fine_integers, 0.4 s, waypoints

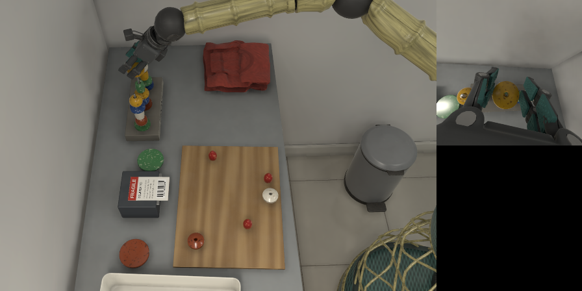R 1120 -289 233, 61 -3 -79, -6 -100 0, 53. Base. Camera 688 596 1234, 10 -54 -84, -98 -18 -1
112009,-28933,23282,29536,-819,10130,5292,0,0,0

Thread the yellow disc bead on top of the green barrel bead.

112052,-28968,19100,29537,-824,10127,4707,20,2,0
